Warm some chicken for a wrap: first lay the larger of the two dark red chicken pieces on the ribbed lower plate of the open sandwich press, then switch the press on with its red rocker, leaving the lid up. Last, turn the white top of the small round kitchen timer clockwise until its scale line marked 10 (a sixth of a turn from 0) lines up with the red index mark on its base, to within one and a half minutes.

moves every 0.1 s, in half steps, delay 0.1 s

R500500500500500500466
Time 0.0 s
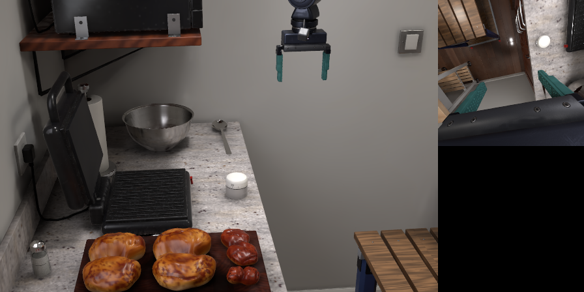C524 R554618625500600500400500493110e662531566

R493506486
R484518464500498500500
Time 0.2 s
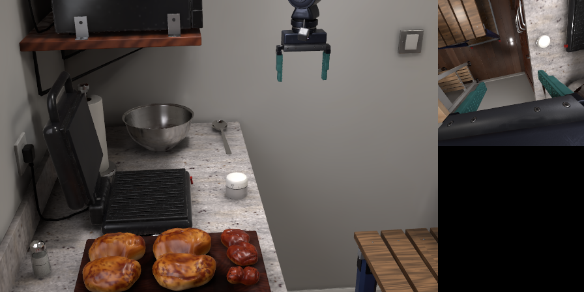C524 R554619624500600500400500493110e662531566

R470532433500496500500
R458546407
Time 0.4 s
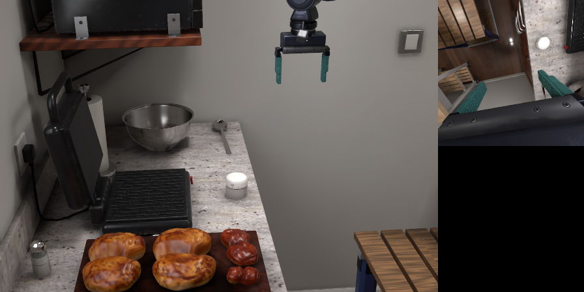C524 R552621620500600500400500492092e661532566

R450554390500496500500
R445558381500494500500
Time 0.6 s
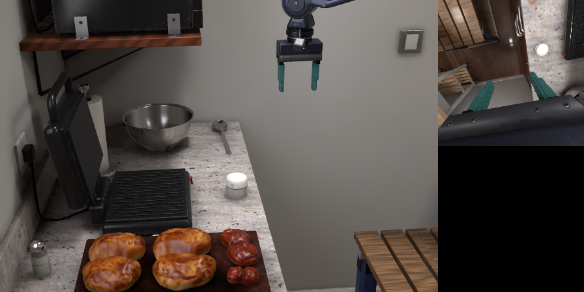C524 R548625611500600500400500491076e660532565

R444560379500494500500
R444560379500494500500
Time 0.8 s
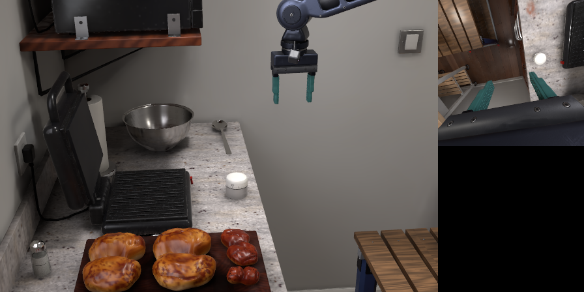C524 R544630601500600500401500489076e657532564

R444560379500494500500
R445560377
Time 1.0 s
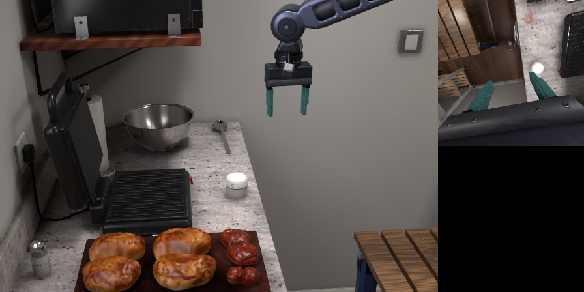C524 R540635591500600500401500488076e654533564

R445558377499494502500
R445558377499494502500
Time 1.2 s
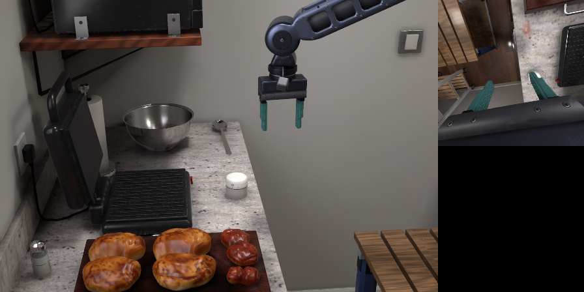C524 R535640581500600500401500486076e650534564

R444558379
R444560379500494500500
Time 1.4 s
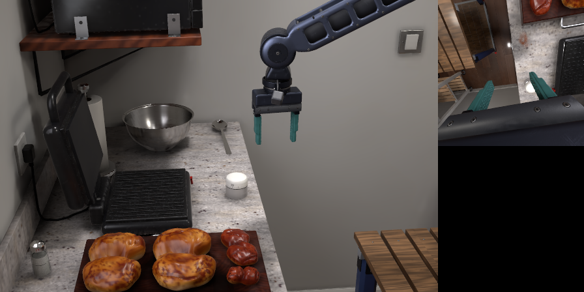C524 R531645571500600500401500484076e645535563

R444560379500494500500
R444560379500494500500
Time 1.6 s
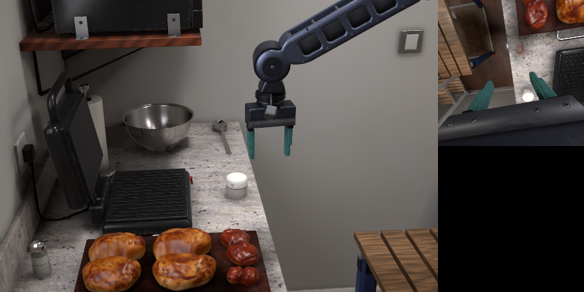C524 R526650561500600501401500483076e639537562

R444560379500494500500e424528473
R444560379497494501500
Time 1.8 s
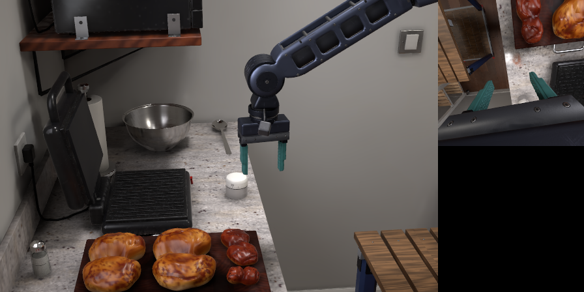C524 R521655551500600501402501481076e632539560

R444558379497494501500
R446558380
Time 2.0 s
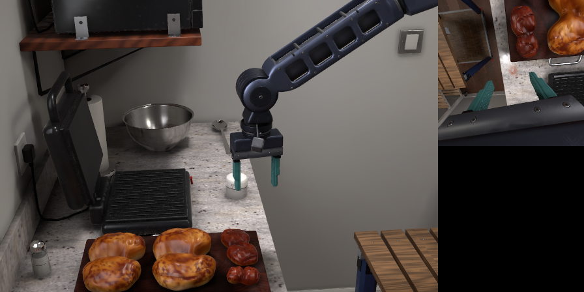C524 R517660541500600500402500480076e626542558

R450552390500496500500
R458546405500496500500
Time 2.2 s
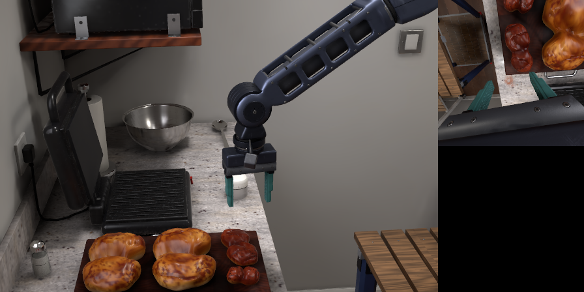C524 R513665531501600500402500479076e619545555

R471532435
R484518464
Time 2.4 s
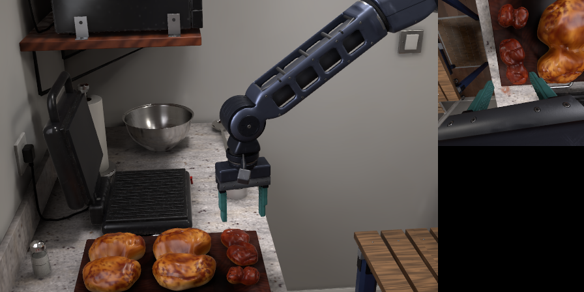C524 R510668524501600500403501477076e615548553

hold
hold
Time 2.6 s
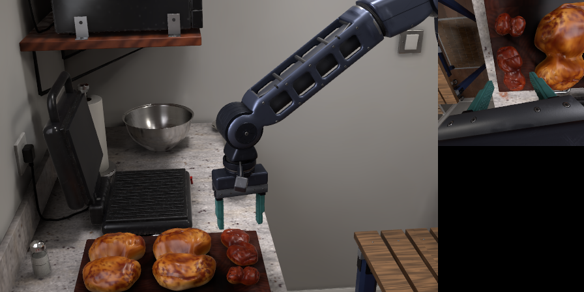C524 R509669522500600500403500477076e614548552

hold
R500518500
R499538502
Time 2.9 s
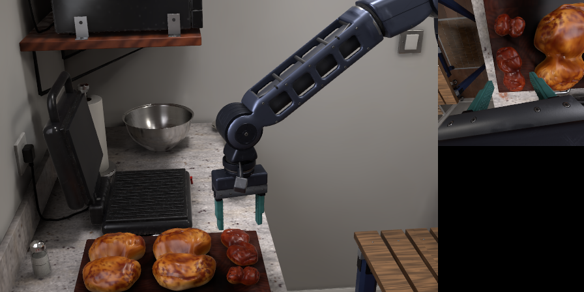C524 R509669522500600500403500477076e614548552

R499558502
R498566504
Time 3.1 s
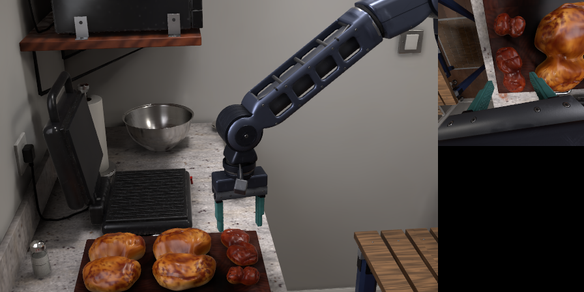C524 R509672522501600500403501477076e612550552

R497564501
R497560501
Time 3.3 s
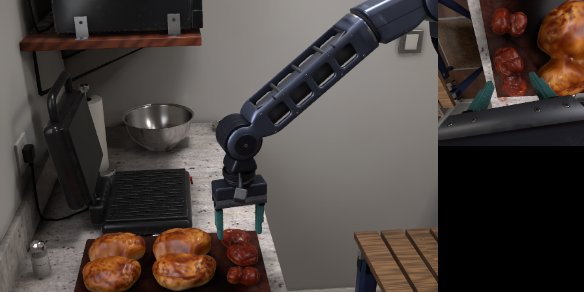C524 R509678523500600500403500477076e609551552

R500540500
R500520500
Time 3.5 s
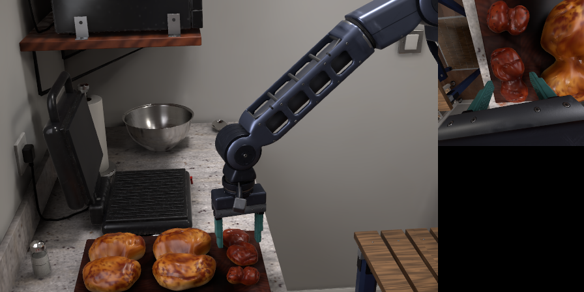C524 R508683523500600500403500477076e607553552

hold
R500500500500500500466
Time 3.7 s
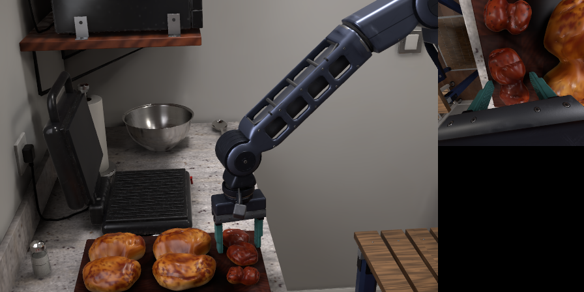C524 R508684523500600500403500477076e606553552

hold
hold
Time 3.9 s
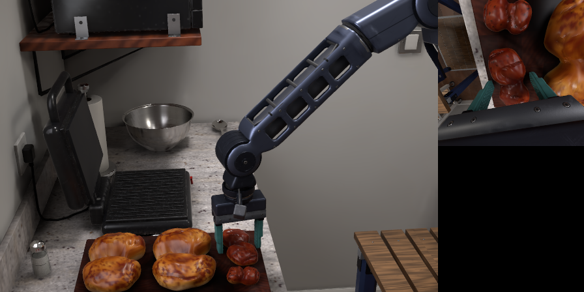C524 R508684523500600500403500477076e606553552

hold
hold
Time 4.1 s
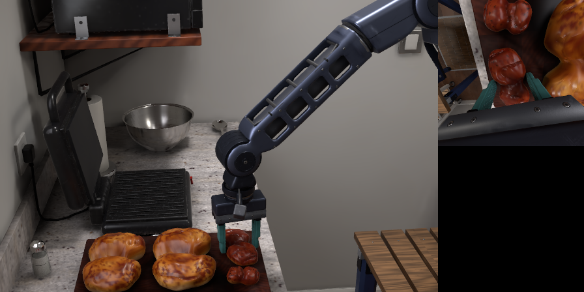C524 R508684523500600500403500477045e606553552

hold
hold
R500500500500500500497
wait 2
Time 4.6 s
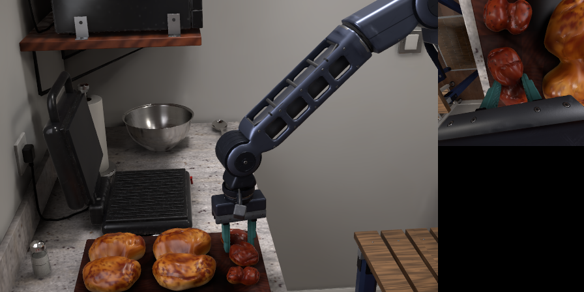C524 R508684523500600500403500477044e606553552

R500476500
R500452500
R496420505
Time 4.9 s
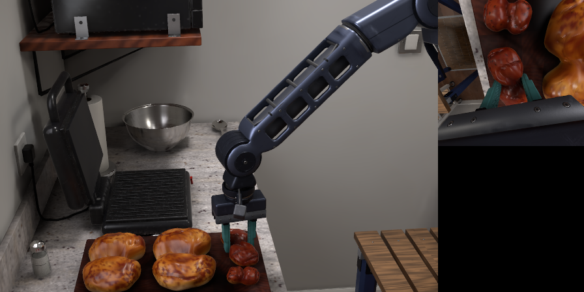C524 R508683523501600500403500477044e608552552

R489406515
R468414540500502500500
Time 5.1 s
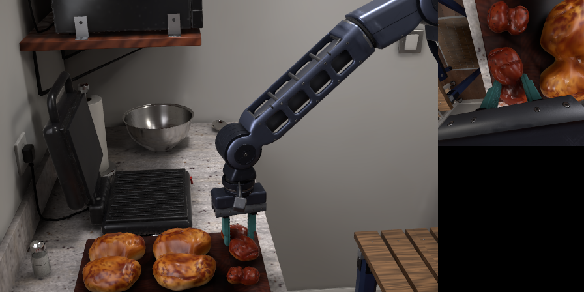C524 R508676523500600500403500477044e611550552

R446438567500504500500
R428468592500506500500
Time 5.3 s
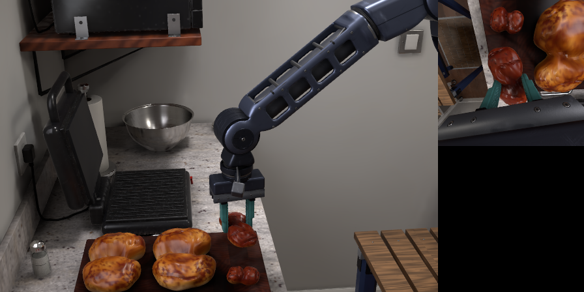C524 R506669526500600500403500478044e611550554

R419488601500508500500
R417500607500508500500
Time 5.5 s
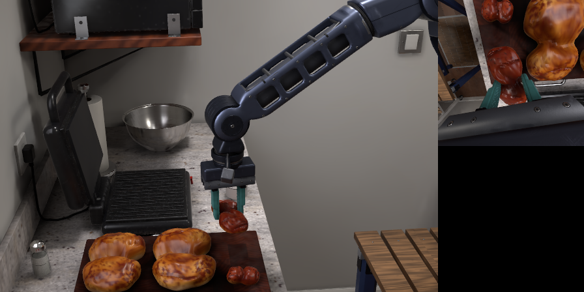C524 R500666534500600500402500479044e608552557

R417504607500508500500
R417504607
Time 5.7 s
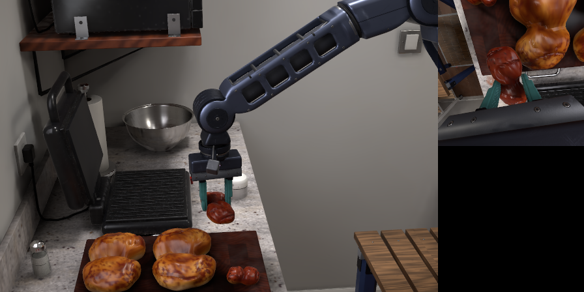C524 R493667542501600500402501482044e603555560

R417504605502506501500
R417502607502506501500
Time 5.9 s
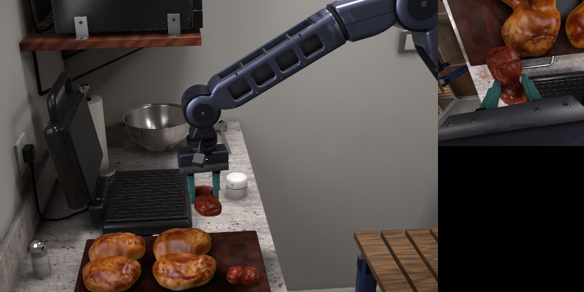C524 R486667551501600500401501483044e598559563

R416504604502508501500
R417504607499508502500
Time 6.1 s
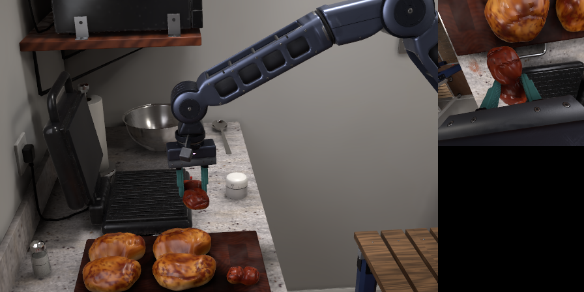C524 R479667560501600500401501485044e594564566

R415504606499508502500
R417504607
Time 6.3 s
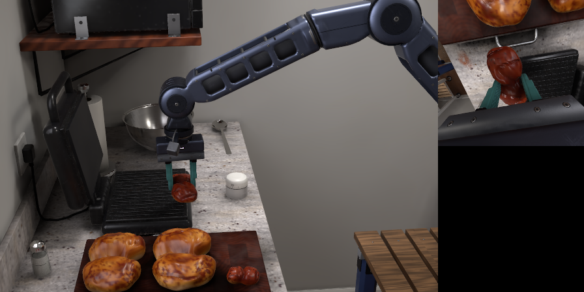C524 R471668568500600500401500488044e588569570

R417506605500506500500
R423514598500506500500
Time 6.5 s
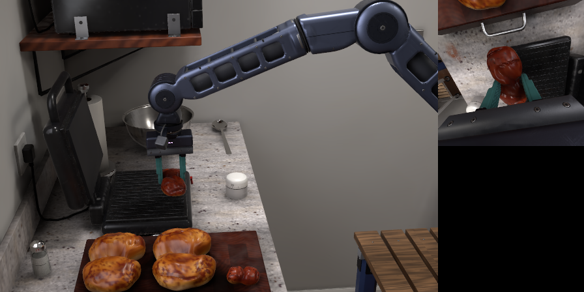C524 R464668577500600500401500489044e583575573

R429526590502508501500
R447540566
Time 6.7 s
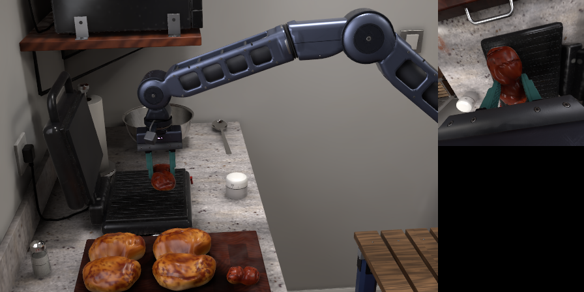C524 R456670587500600499400500492044e578582577

R467548542
R483538521
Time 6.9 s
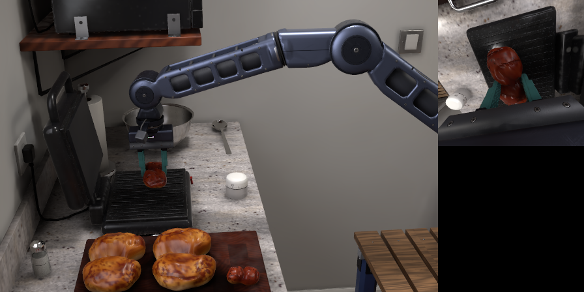C524 R453674592500600500400500493044e574587578

R493522510500500500500
hold
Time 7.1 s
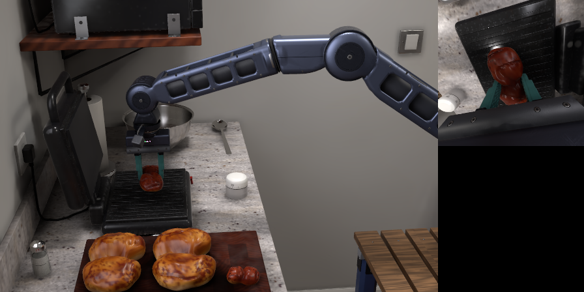C524 R452676593500600500400500493044e573589579

hold
hold
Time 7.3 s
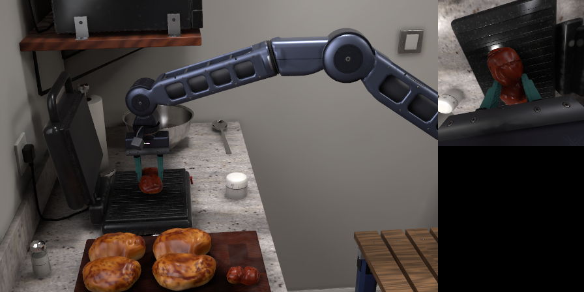C524 R452677593500600500400500493044e573590579

hold
R501512498
R501526498
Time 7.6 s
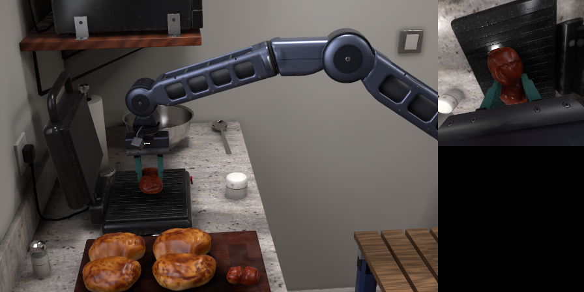C524 R452677593500600500400500493044e573589579

R501540498
R500542500500500500529
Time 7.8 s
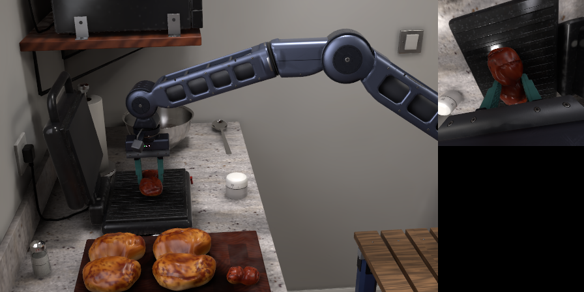C524 R452680593500600500400500493044e573590579

R500530500
hold
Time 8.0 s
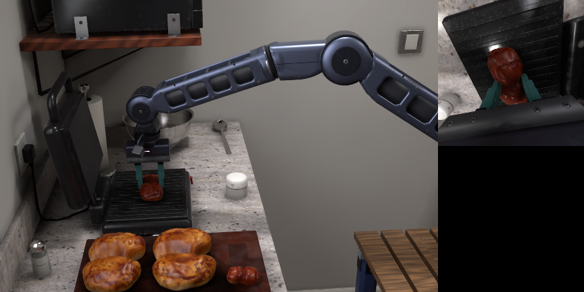C524 R452684593500600500400500493044e572591579

hold
hold
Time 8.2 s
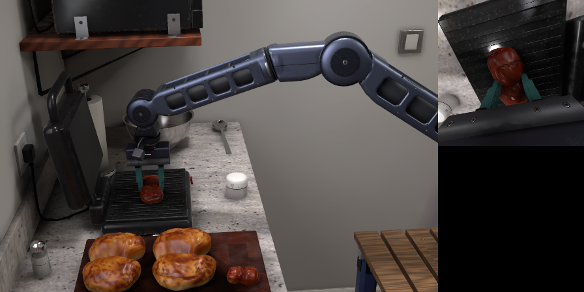C524 R452684593500600500400500493044e572591579

hold
hold
hold
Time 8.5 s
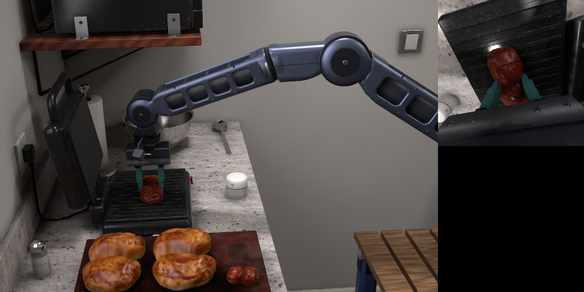C524 R452684593500600500400500493064e572591579

hold
hold
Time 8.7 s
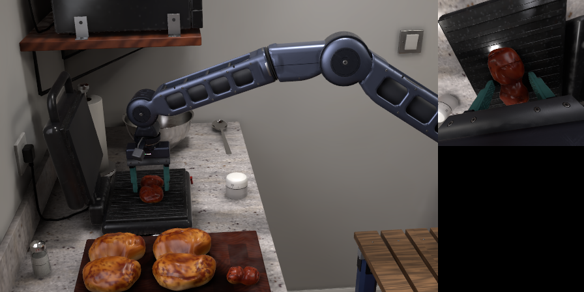C524 R452684593500600500400500493073e572591579

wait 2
R500476500
R505452504499500502460
R525436516499500506460
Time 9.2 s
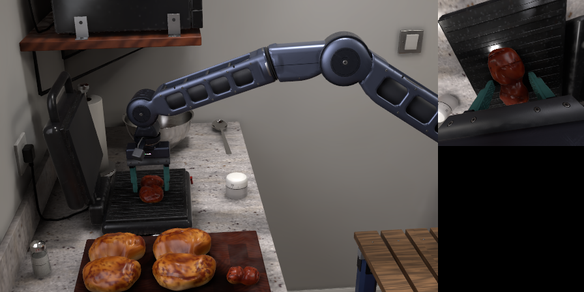C524 R452683593500600500400500493073e572590579

R554440536498500513460
R583460555499500517500
